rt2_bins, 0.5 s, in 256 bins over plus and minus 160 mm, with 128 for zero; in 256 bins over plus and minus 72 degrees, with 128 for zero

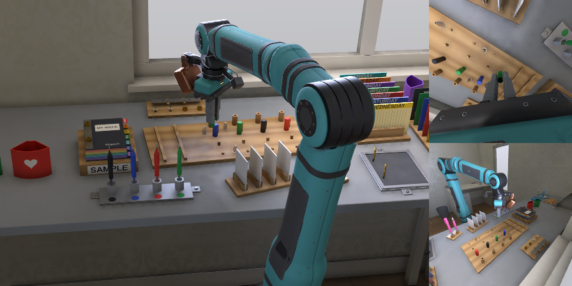R 425 236 125, 1 0 -100, -92 40 -1, 12. Camera -1189 -23 1047, 84 13 -52, 17 -98 3

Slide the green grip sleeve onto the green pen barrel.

0 50 150 172 127 129 125 255
